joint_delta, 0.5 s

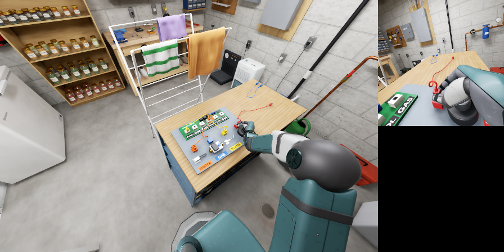R joints -44 43 106 -33 64, 524 501 52, 6 81 -59, 100 -3 5, 0, tips 17 37 124, 16 58 126, 7 45 62. Torso joints 579. Base. Head 58 52. Camera -20 237 683, 33 52 -79, 85 -53 0

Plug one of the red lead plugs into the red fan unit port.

R500499500500501509t499491499i499510499m500499502 B500500500 E499500
